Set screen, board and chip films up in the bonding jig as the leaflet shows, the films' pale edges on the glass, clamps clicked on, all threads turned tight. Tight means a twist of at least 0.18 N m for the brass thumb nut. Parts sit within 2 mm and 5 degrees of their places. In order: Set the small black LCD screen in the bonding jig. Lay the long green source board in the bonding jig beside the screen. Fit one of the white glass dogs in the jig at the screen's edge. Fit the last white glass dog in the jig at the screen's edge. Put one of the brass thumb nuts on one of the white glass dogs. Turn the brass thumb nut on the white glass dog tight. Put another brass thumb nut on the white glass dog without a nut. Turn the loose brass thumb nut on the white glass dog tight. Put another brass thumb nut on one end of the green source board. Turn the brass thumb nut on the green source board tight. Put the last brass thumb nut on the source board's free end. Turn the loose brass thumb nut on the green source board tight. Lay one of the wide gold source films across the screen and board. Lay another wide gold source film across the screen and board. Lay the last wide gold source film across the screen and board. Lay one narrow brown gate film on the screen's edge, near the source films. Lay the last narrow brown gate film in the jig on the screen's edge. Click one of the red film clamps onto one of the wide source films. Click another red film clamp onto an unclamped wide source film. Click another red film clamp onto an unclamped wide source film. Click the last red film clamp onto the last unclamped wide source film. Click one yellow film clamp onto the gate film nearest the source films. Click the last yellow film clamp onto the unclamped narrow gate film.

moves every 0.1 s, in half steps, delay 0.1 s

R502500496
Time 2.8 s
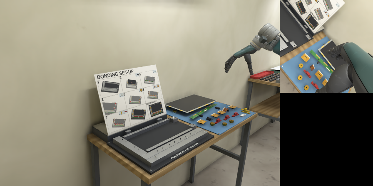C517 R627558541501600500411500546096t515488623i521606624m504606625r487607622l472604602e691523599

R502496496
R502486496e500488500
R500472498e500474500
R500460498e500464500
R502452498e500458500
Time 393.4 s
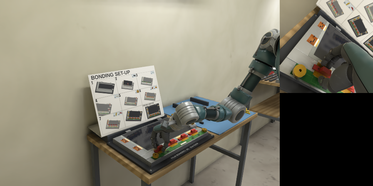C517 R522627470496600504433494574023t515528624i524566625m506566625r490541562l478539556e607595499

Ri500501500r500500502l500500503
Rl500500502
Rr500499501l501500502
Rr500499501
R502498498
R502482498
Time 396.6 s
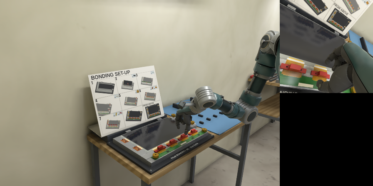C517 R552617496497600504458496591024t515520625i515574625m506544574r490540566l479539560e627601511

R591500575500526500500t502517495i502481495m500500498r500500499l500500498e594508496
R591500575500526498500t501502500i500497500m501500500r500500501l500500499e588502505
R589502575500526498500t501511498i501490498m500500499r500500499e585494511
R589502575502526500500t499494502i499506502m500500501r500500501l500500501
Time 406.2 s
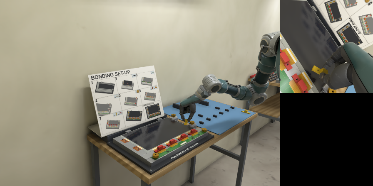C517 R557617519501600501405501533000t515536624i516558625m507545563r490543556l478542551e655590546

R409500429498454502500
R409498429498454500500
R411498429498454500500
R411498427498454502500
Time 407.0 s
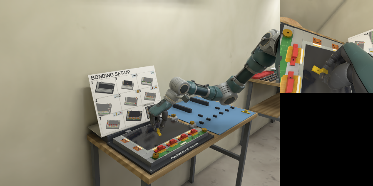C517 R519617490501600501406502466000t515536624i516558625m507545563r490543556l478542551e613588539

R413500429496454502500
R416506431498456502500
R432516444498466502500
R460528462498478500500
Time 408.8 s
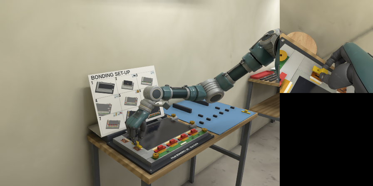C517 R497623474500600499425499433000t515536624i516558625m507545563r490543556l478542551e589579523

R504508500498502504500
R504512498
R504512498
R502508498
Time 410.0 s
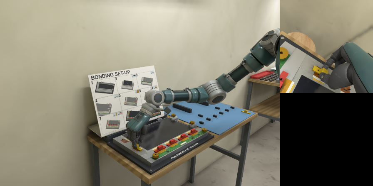C517 R497627473496600497425495434000t516537624i516557625m507545564r490543556l478542551e591581523

R504538500t503530486
hold
hold
R506522502
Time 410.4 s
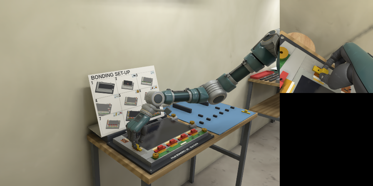C517 R497627473496600497425495434000t516536624i516556624m507545563r490543556l478542551e591581522

R506510502
R504500500
R506492500
R506492500
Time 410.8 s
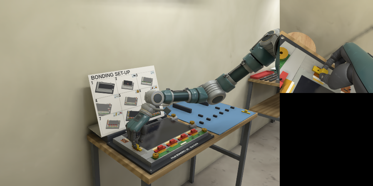C517 R497627473497600498425496434000t515536624i516556624m507545563r490543556l478542551e591581523

hold
hold
R504494500t502516494i503485494
R504496500t500499500i500499500
Ri500501500
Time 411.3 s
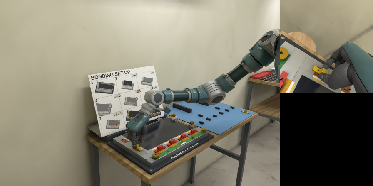C517 R497627474497600498425497434000t516536624i516558625m507545563r490543556l478542551e592581523

Rt500498500
Rt500498500i500500499
Rt500497500i500500499
Rt500492500i499506499m500499504r500498503l501498502
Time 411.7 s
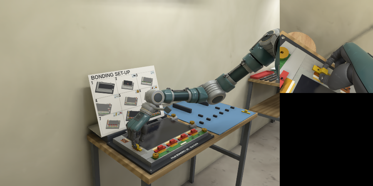C517 R498627474497600498425497434004t515534624i516561625m507545563r490543556l478542551e592581523

Ri499508500r500499503l500499503
Rt500496500m500499508r500498506l501498505
Ri500501500m500500505l500499504
Ri500499500m499501504r500500504
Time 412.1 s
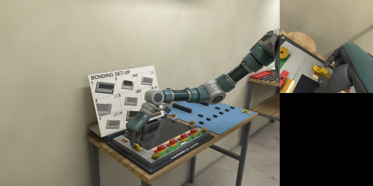C517 R498626474497600498425497434014t515527624i515569625m507544569r490541561l478540555e592581523

R502500498m499500502r500500502l500500502
Rm500500502r500500502
Rm500500502r500500502l500500502
Rm500500502r500500502
Rr500499501l501500501
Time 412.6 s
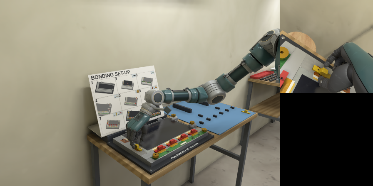C517 R498627474497600498425497434014t515527624i515568625m506544573r490541565l478540559e592581523

R502496498t500499500m500500501
R508480502500502500500m500500501l501499501
R516458507500506500500
R542456525500520500500
R569466544500534500500
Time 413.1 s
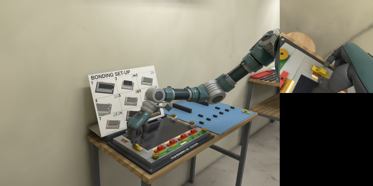C517 R499623474497600498424497436014t515526624i515568625m506544574r490540566l479539560e592581525

R588484559500544498500
R592494562500546498500
R594500562500546498500
R594502562500548498500
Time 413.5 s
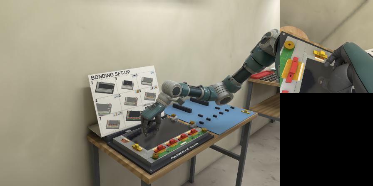C517 R515618486497600498409496459014t515526624i515568625m506544574r490540566l479539560e608587536

R594502564502548498500
R594502564502548498500
R594502564502548498500
R594502564500548498500
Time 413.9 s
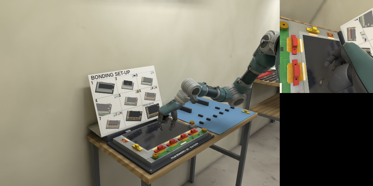C517 R534618499497600499400497492014t515526624i515568625m506544574r490540566l479539560e629591543

R594502564500548498500
R594502562502548498500
R594502562502548498500
R594502564502546498500
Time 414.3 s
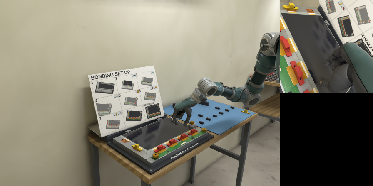C517 R553618512497600500404497526014t515526624i515568625m506544574r490540566l479539560e649592544

R594504566500548498500
R594504566500548498500
R592502568502548498500
R589502571502548498500
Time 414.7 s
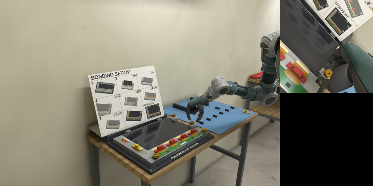C517 R572618526497600500418498557014t515526624i515568625m506544574r490540566l479539560e670589542

R587504571500550498500
R589504571500550498500
R589502571500548498500e572472465
R590502569500548498500e566470466
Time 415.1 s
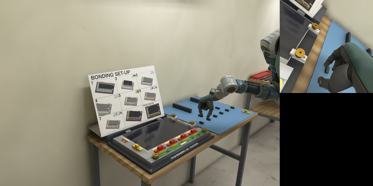C517 R591618541498600501443498582014t515526624i515568625m506544574r490540566l479539560e687585535

R590502567500546498500e562470462
R592502562502546498500e557472456
R592500560502544498500e551472457
R594500560500546498500e543474457
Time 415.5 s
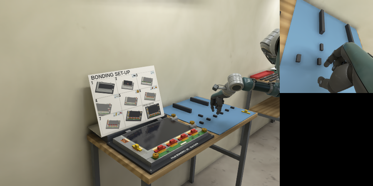C517 R610618555499600501473499596014t515526624i515568625m506544574r490540566l479539560e700578527

R594502558500546498500e537478458
R594502556500546500500e530482460
R594500554500546500500e524484462
R596500554500548498500e518488469
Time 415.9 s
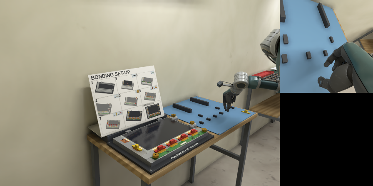C517 R630618568499600500506500600014t515526624i515568625m506544574r490540566l479539560e709573517

R596500556500548498500e511492477
R594500558500548498500e505498486
R592500558500546500500e502500494
R590500561502546500500e498502502
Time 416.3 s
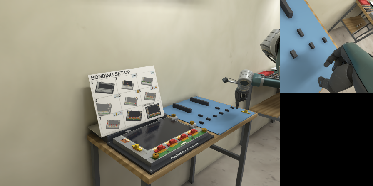C517 R650618580500600500539500592014t515526624i515568625m506544574r490540566l479539560e712571512

R588500561502546498500e493506512
R582504557500544498500e489508519
R561512544500534500500e489510517
R538522528500522500500
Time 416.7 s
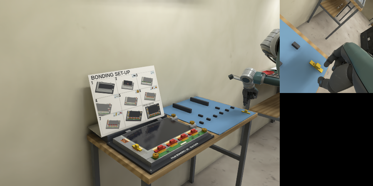C517 R669619592500600500567500574014t515526624i515568625m506544574r490540566l479539560e711572513

R519518511
R506508502502504498500
hold
hold
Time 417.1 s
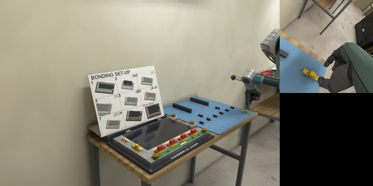C517 R675622596500600500574500567014t515526624i515568625m506544574r490540566l479539560e709573514

hold
hold
R496498498
R494498498
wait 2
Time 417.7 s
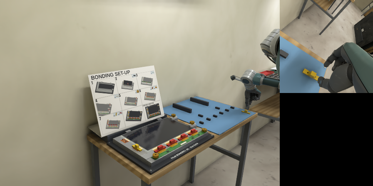C517 R674622596500600500574500567014t515526624i515568625m506544574r490540566l479539560e709574514

hold
R494514500
R490530505498500500500
R490542505
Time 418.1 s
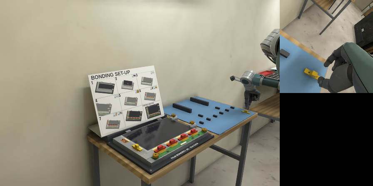C517 R674624597500600500574500567014t515526624i515568625m506544574r490540566l479539560e709574514

R492544504
R494538500
R496526498
R498512498
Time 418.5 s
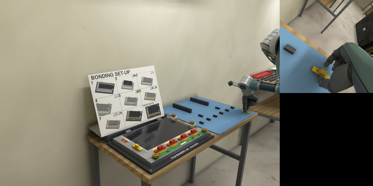C517 R673633598500600499574501567014t515526624i515568625m506544574r490540566l479539560e706577515

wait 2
Rt500503500i500499500
Rt500505500i500496500
hold
Rt500504500i500496500
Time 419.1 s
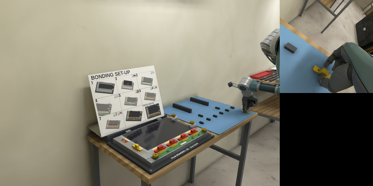C517 R673634598500600499574501567011t515529624i515566625m506544574r490540566l479539560e705578515

Rt500504500i500496500
Rt500504500i501496500
Rt500504500i501496500
Rt499504500i500496500
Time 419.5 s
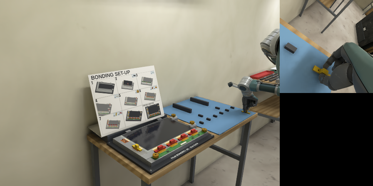C517 R673634598500600499574501567004t515534624i516561625m506544574r490540566l479539560e705578515

Rt500502500i500498500
Rt500504498i500496498m500500499l500500499
R500500498t501510496i501491496m500500497r500500497l500500498
Rt502514495i502487495l501500497
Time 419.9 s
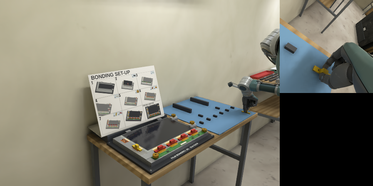C517 R673634598500600499574501567001t515535624i516559625m506544574r490540566l479539560e705578515

Rm500500497r500500497
Rt501512496m500500497r500500497l501501497
Rm500500497r500500497
Rm500500497r500500497l500500498
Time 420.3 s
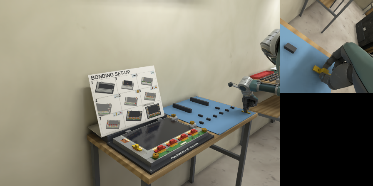C517 R673634598500600499574501567000t515537624i516558625m506544570r490540562l479539556e705578515

Rm500500497r500500497l500500498
R498498498
R498496498m500500497r500501498l500501498
R498488498e506492508
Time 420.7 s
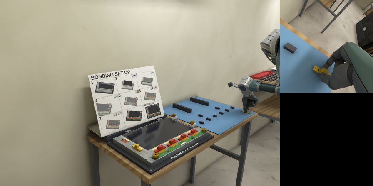C517 R673634598500600499574501567000t515536624i516558625m507544567r491540559l479540554e705578515

R498468498500498500500m500500497l500501498
R494446496t502512496m500501498r499501499
R479430485500490500500
R456426473500480500500
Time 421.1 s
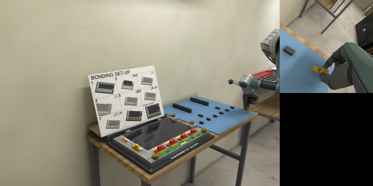C517 R672628598500600499574501567000t515536624i516558625m507545563r490541557l479541551e707576516

R431450458500468500500r500501499l500501500e512482507
R411478449500458500500e506488508
R402496444500454500500e500496508
R400498442500454500500e495502512
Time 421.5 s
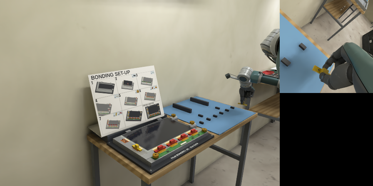C517 R660617590500600499558501582000t515536624i516558625m507545563r490542556l478542551e709572516

R400500442500454500500e491504519
R400500442500452500500e488506525
R402500442500452500500e484508531
R402498444500454502500e476510538
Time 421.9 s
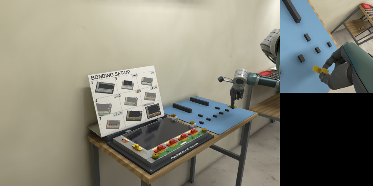C517 R639617579501600500527500596000t515536624i516558625m507545563r490542556l478542551e708573520

R400500444498454502500e471514542
R400500442498454500500e463516546
R402500442500454500500e455518549
R402498442500454500500e449518549
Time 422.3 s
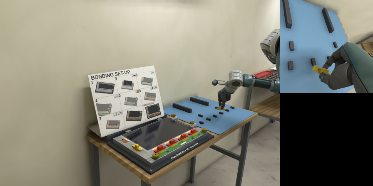C517 R618617567501600499494501600000t515536624i516558625m507545563r490542556l478542551e702576528

R402500442500454500500e443520552
R400500442500454502500e435518550
R402500442498454502500e431518548
R402498442498454500500
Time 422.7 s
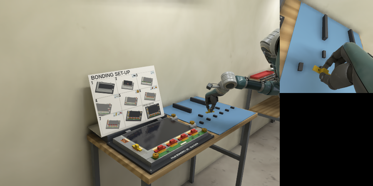C517 R598617556501600500462500592000t515536624i516558625m507545563r490542556l478542551e690580539

R402498444500454500500
R402498444500454502500
R404500442498454502500
R404500442498452500500e412504532
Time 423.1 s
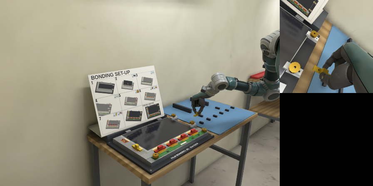C517 R577617544501600500433501575000t515536624i516558625m507545563r490542556l478542551e673584547

R402498442500452500500e408502528
R402498442500454502500e409502520
R402498442498454502500
R404498442498454502500
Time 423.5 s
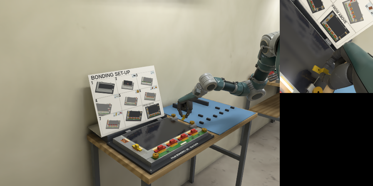C517 R557617533501600501412501548000t515536624i516558625m507545563r490542556l478542551e653586553

R404498442498454502500
R404498442498454500500
R404498442498454500500
R404498442498454502500
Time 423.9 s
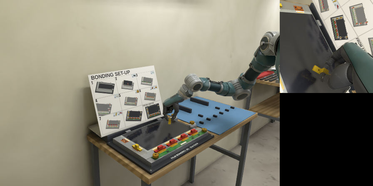C517 R537617521501600501401501517000t515536624i516558625m507545563r490542556l478542551e633585552

R404498442498454502500
R404498440498454502500
R404498440498452502500
R404498440498452502500
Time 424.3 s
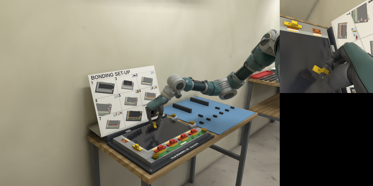C517 R516617510501600501401501483000t515536624i516558625m507545563r490542556l478542551e614583547

R404498440498454502500
R406498440498454502500
R408504442498456502500
R416510445498460502500
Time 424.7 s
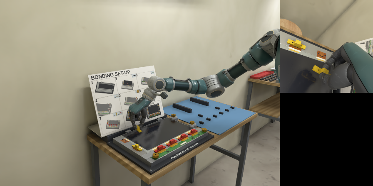C517 R496617498501600501413501451000t515536624i516558625m507545563r490542556l478542551e593576536

R443522457498470500500
R472530474498482500500
R493524488
hold
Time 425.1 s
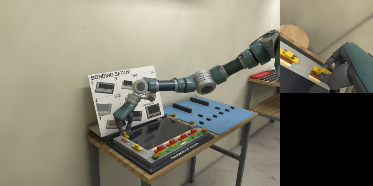C517 R482622491501600500425501433000t515536624i516558625m507545563r490542556l478542551e579567523

hold
hold
R502498496
hold
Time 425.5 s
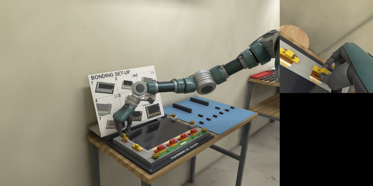C517 R482623491501600500426500433000t515536624i516558625m507545563r490542556l478542551e579567522

R504502496500502502500
R506510498500504502500
R506516498
R504516498
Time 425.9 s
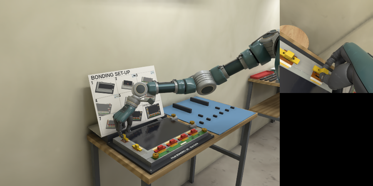C517 R482624490500600500425500434000t515536624i516558625m507545563r490542556l478542551e579568522

R504512496
hold
hold
hold
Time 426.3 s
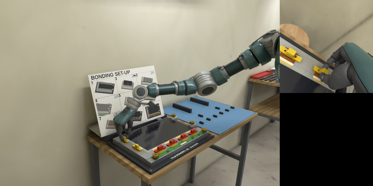C517 R482627490500600500425500434000t515536624i516558625m507545563r490542556l478542551e579569521

hold
R504498498
R506498498
hold
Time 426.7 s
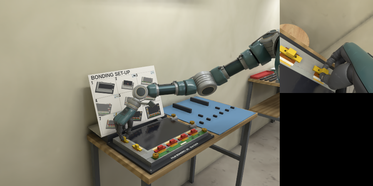C517 R483627490500600500425500434000t515536624i516558625m507545563r490542556l478542551e579569521

R506496498
hold
hold
R504506498
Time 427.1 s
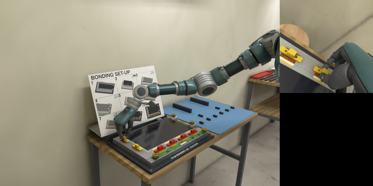C517 R483626490500600500425500434000t515536624i516558625m507545563r490542556l478542551e580569521

R504514498t502520492i503481492r500501500
R504518496t503527488i505474488
R506524496502500500500t504528487i505474487
R504530498
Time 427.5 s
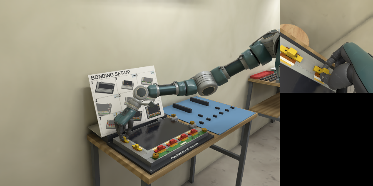C517 R483627490499600500424499435000t514537623i516558624m507545563r490543556l478542551e580569521

R506536498
hold
R508530498
R508520498
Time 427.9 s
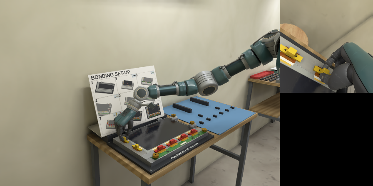C517 R482628490498600500424498435000t515536624i517556624m507545563r490543556l478542551e579568520

R508508498
R508498498
R508490498
R508490498500500500500
